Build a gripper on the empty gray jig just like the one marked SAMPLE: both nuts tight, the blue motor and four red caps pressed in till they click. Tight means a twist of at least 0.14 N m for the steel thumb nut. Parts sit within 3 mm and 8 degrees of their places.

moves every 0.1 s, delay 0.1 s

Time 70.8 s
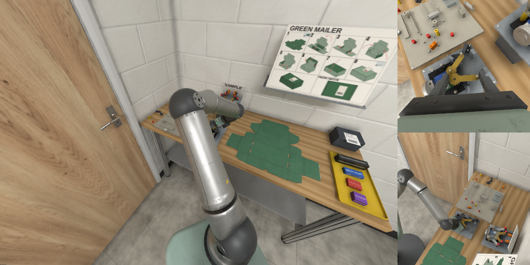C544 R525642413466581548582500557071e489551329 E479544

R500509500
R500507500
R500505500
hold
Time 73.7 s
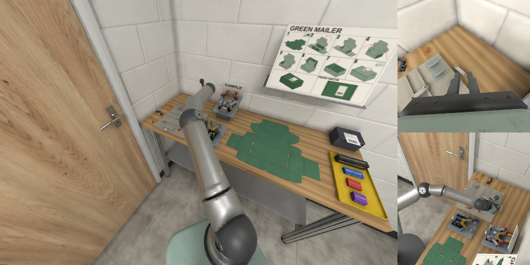C544 R497636478471569566592500540018e492586352 E479544

R494529513
R498519508
R499510504
R500505501
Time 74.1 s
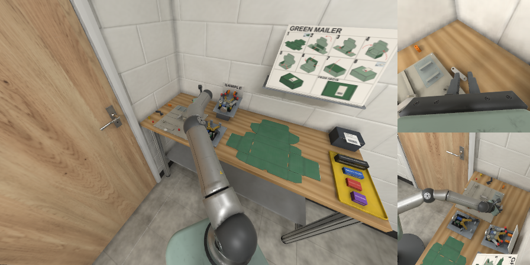C544 R495645483471568567592500539018e494594355 E479544

R501501500
hold
hold
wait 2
R499508502
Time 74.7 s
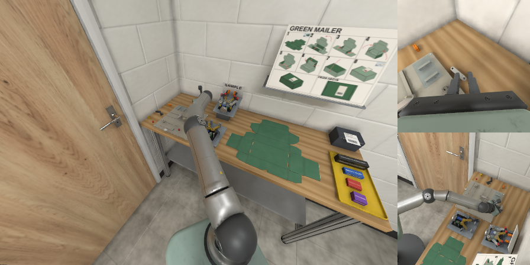C544 R495646483471568567592500539018e494594355 E479544

R498516505
R497520507
R497517506
R499510503
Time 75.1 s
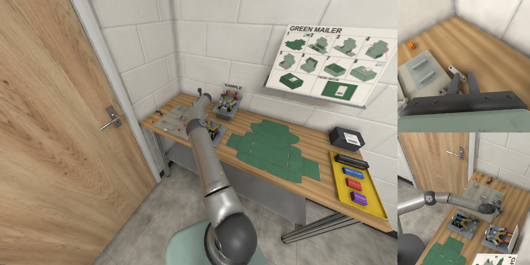C544 R494653485471568567592500539018e497600357 E479544

hold
hold
hold
R499500500500500500482
hold
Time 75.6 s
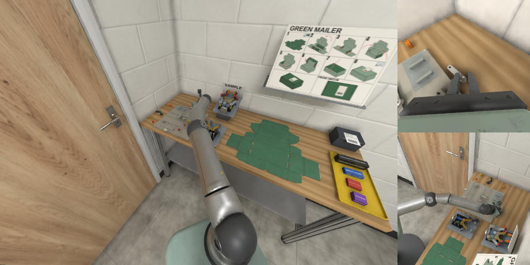C544 R494654485471568567592500539018e497600357 E479544

R500500500
hold
hold
hold
R500493500
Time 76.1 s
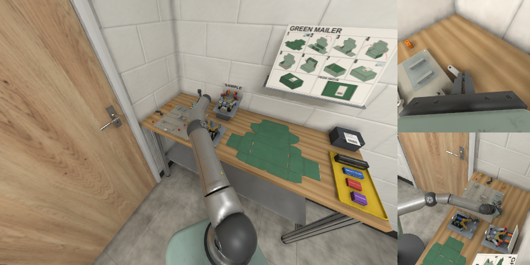C544 R494654485471568567592500539005e497600357 E479544

R501483499
R504470493499497499500
R508463485498494499500e497474493
R515463473497490498500
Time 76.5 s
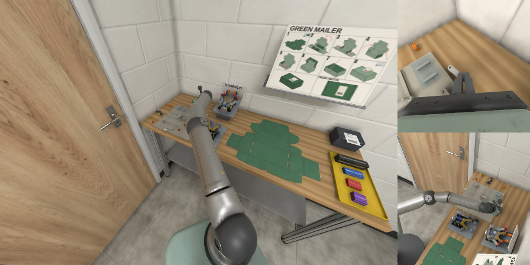C544 R496642482469569565590500543005e496593355 E479544

R520470464497487497500
R523478458496484497500
R525486454496482498500e506468488
R527492452497481498500e508473490
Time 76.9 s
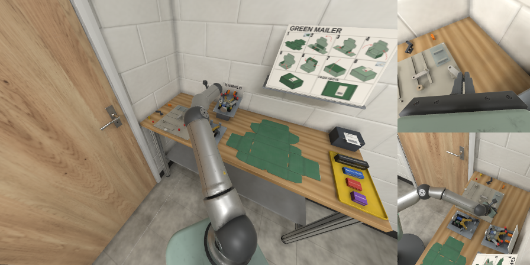C544 R505632464458573554578499562005e496576349 E479544

R527495451497481499500e511476491
R526498452497481500500e514480493
R527500452498481500500e515483494
R527501451499481501500e517485495
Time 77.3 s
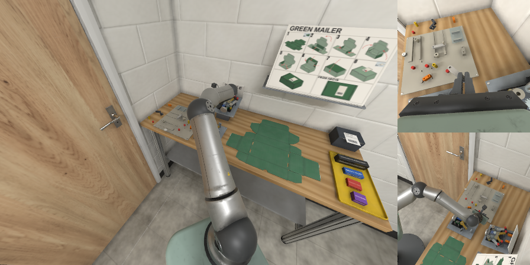C544 R517630443446575539558500582005e501566346 E479544

R528501451499480502500e518488496
R528500451500480503500e519491498
R527501452501481504500e520492499
R526507454501483505500e520496501
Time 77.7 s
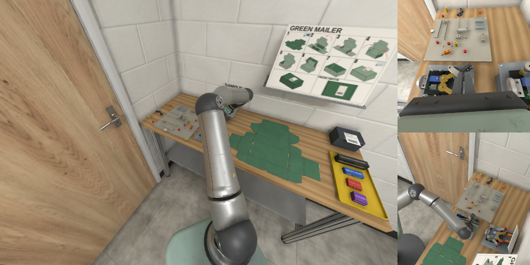C544 R528630421435572523533500595005e509561344 E479544

R522512460501485505500e518501504
R514515475501490503500
R506514489500495501500
R502510497
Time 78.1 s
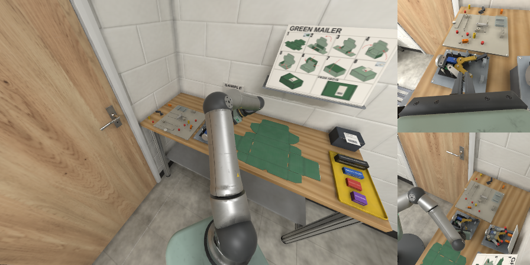C544 R534636410428568513518500598005e514562345 E479544

R501505499
hold
R500501500
hold
hold
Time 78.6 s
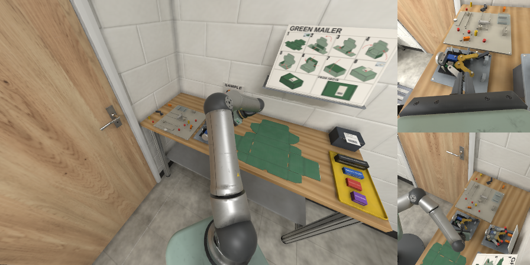C544 R535637409428569513518500598005e514563346 E479544

hold
R500502501
R500505501
R500506500
R500506500
R500507500
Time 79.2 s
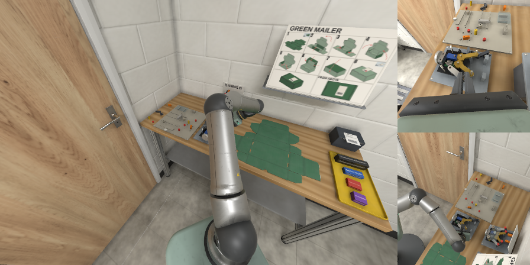C544 R535639410428569513518500598005e515564346 E479544

R500508500
R500508500
R500508500
R500505500
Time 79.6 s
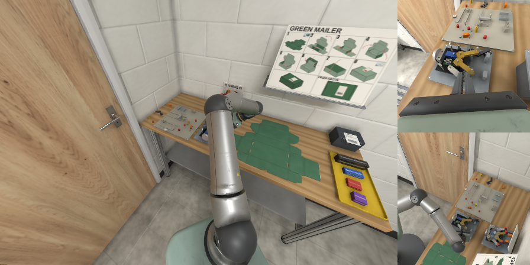C544 R535643410428569513518500598005e515565347 E479544

hold
hold
R500501500500500499510
R500501500500500499507
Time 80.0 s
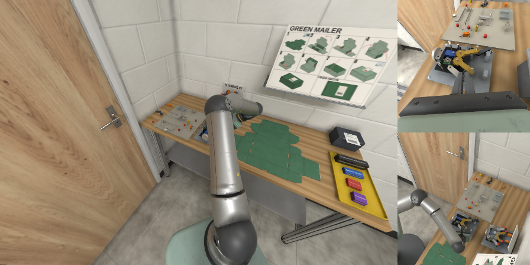C544 R535643410428568513518500598010e515566348 E479544

hold
hold
hold
hold
R500492500
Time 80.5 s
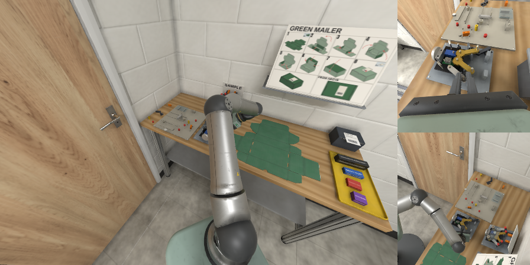C544 R535643410429569513518500598012e515566347 E479544

R499483501501498499500
R496472505507492495500e492489492
R491466511513485489522
R486472516518477484500
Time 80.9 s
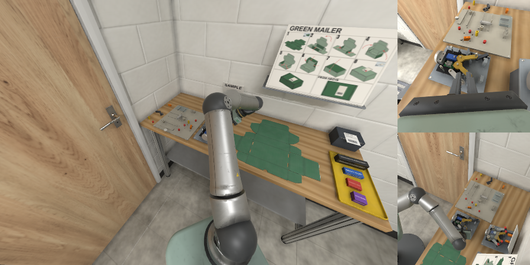C544 R533633412433574512505489599026e511561344 E479544

R485483519520471481500
R484493520519468480500
R484497520518466480500e481506499
R484500520516465481500e481510502
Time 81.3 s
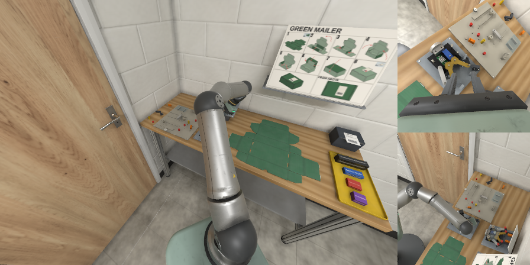C544 R526627421453588508453468583034e504560342 E479544

R484502520514464481500e483511503
R485503520511463482500e486513505
R485506520509463482500e488516507
R485511521507462482500e489520509
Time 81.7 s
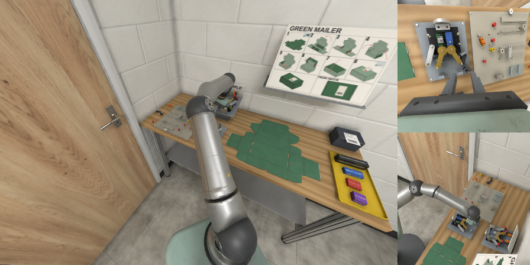C544 R519629430477597504410477537034e498566344 E479544

R484516520504462483500e489525510
R486528517502467485500
R490536513501474489500
R494530508500485494500
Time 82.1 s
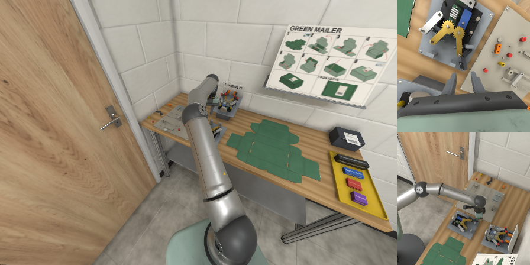C544 R514640437498600501401498488034e493577349 E479544

R499520503500495498500
R500510500
R500504500500500500500
hold
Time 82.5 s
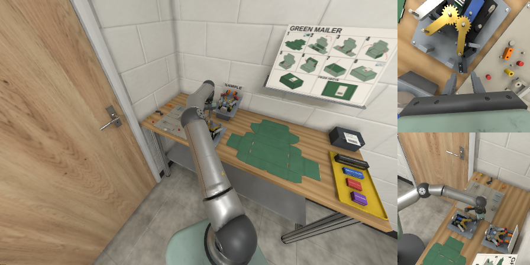C544 R513646438500600500401500483034e493580350 E479544

hold
R500500500
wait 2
R500508500
R501516500
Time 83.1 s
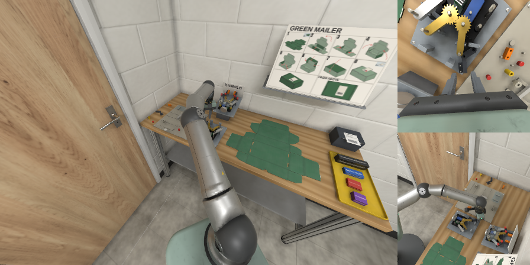C544 R513647438500600500401500483034e492580350 E479544

R500519500
R500516500
R500510500
hold
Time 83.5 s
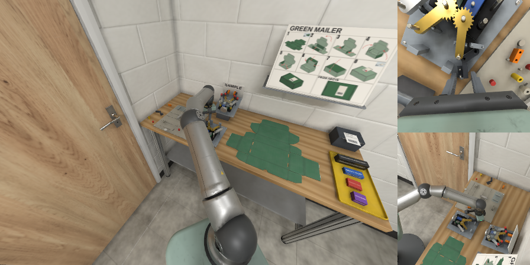C544 R513654438500600500401500483034e492583351 E479544

hold
R500500500500500500466
hold
hold
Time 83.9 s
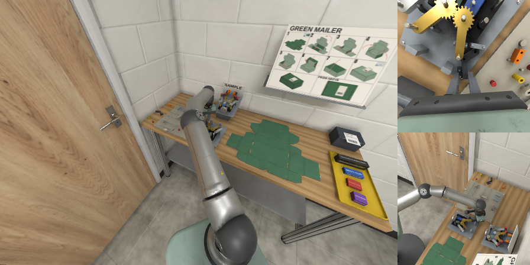C544 R513654438500600500401500483019e492583351 E479544

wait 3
R501499502
R501496503
R501490502
R500481500500501500500
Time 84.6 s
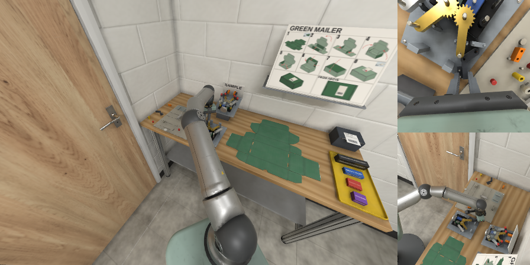C544 R514652439500600500401500483019e493583351 E479544

R496465497500505500500e498488494
R491453492500509500500e494481489
R481453483500519500500e484476482
R473460475500529500500
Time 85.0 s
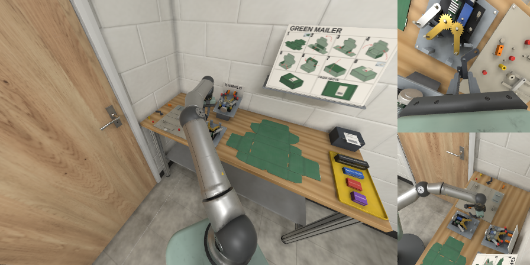C544 R509634435500600501400500500019e489575346 E479544

R463474469499537500500
R459488464499542500500
R458503463499543500500e457491465
R459515464499542500500e457500467
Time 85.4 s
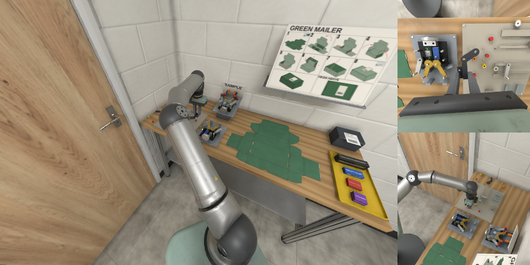C544 R492628421499600501418499557019e473566332 E479544

R467532471499535500500e463509474
R475543478499526499500
R485546487499516500500
R492543494500508500500
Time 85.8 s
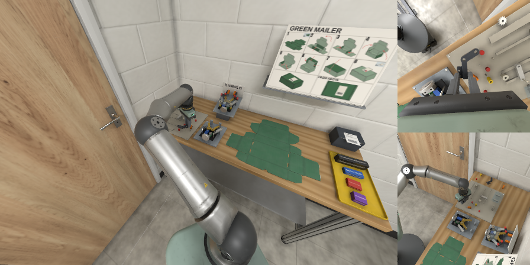C544 R480645411500600499447500585019e460572324 E479544

R499532498
R499520499e495510501
R500509500
hold
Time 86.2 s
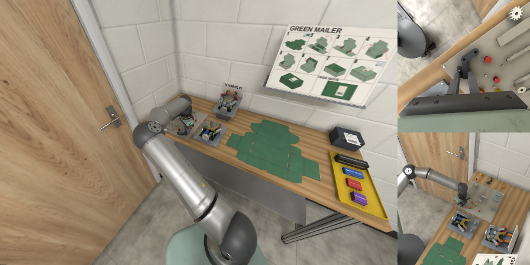C544 R480655410500600500449500586019e457576325 E479544

hold
R500500500500500500510
R500500500500500500508
hold
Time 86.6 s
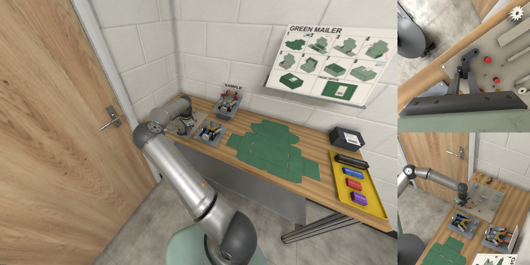C544 R480655410500600500449500586027e457576325 E479544

hold
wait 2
R500493500
R499486503501502501540
R493481516502512504540
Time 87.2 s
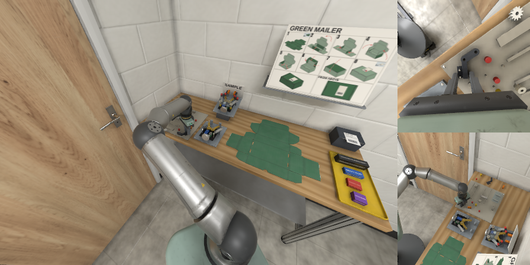C544 R480653410500600500450500586028e458575324 E479544

R487481532503522507537
R484486544503530510500e519512527
R481491550502534513500e523519532
R480495552501535515500e528521534
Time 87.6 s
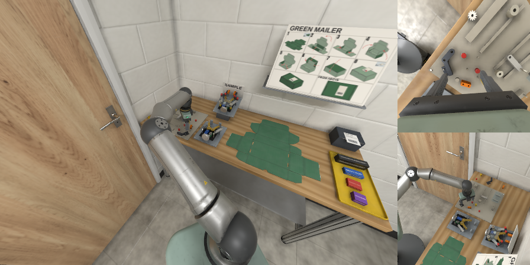C544 R474645425489599506484492598079e466580335 E479544

R480496552501535516500e531522533
R481495550499533516500
R482497546498530515500
R487501532499521511500
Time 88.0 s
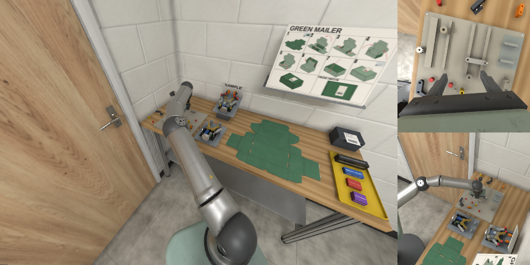C544 R466643447473595515536496593079e483590350 E479544

R492505517500511507500
R495505508
hold
hold
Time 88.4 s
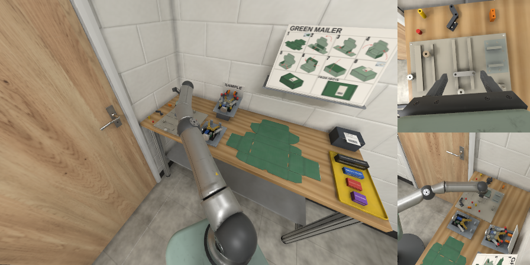C544 R463645454468593518550500587079e488595353 E479544

R499500500500500500500
hold
hold
hold
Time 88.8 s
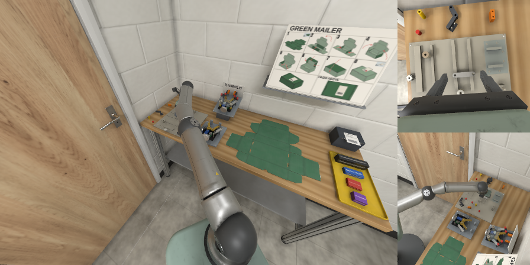C544 R463645454468593518550500587079e488595353 E479544

R499508500
R497516501
R496519501
R497516501
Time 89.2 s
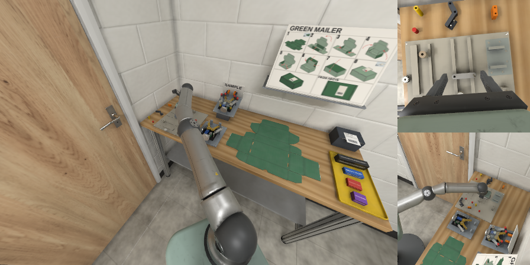C544 R462650455468593518550500587079e487597353 E479544

R498510501
hold
hold
R500499500500500500460
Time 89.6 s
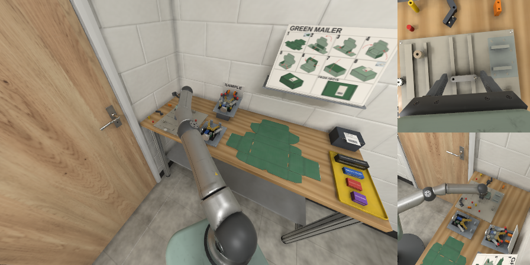C544 R461653455468593518550500587079e487599354 E479544

R500500500500500500460
R501500500500500500460
R500500500500500500490
R500500500500500500490
R500500500500500500490
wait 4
R501493499
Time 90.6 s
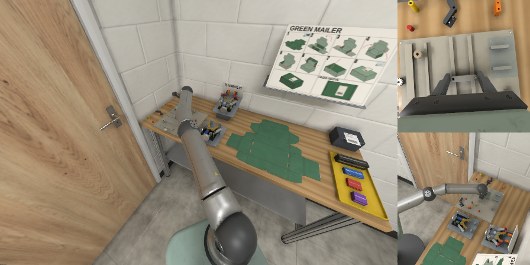C544 R462653455468593518549500587065e487599354 E479544

R504485497500499500500
R515481488500496500500
R528482478500492500500e482469484
R537485471499490499500e484470482
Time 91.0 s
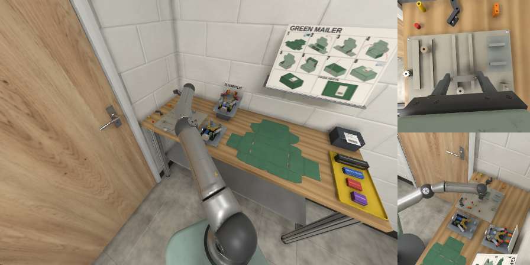C544 R468646450466593517544500590065e483589350 E479544

R541489468499489499500e490471484
R543491467499488500500e497472486
R543492466499488500500e501475489
R543493467499488499500e503479491
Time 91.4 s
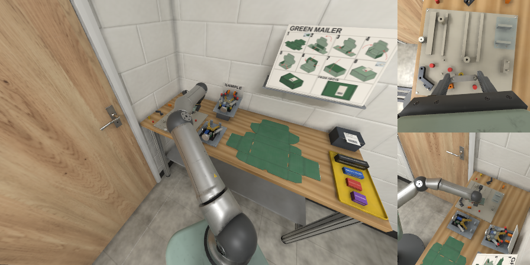C544 R486642435464593511528500596065e480577343 E479544

R542492467500488500500e506480492
R541492468500489500500e509480494
R538494471499490500500e510484496
R527499480499492500500e507492499
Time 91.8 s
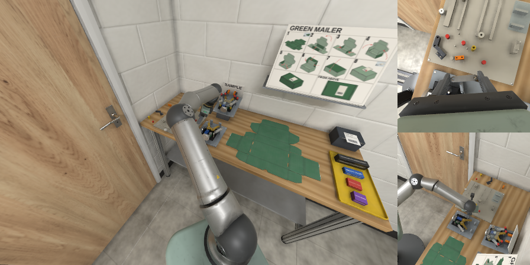C544 R503638421462593505512500599065e483568340 E479544

R516504489
R507504496500498500500
R502503499500499500500
hold
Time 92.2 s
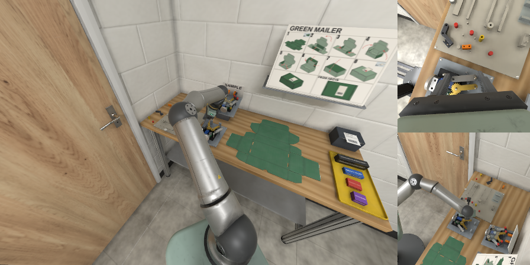C544 R507640418462592503508500600065e484568340 E479544

hold
hold
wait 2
R500502500
R500504500
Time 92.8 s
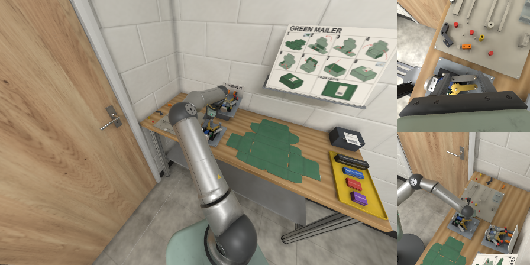C544 R507640418462593503508500600065e484568340 E479544

R500505500500501500500
R500506500
R500508500
R500509500
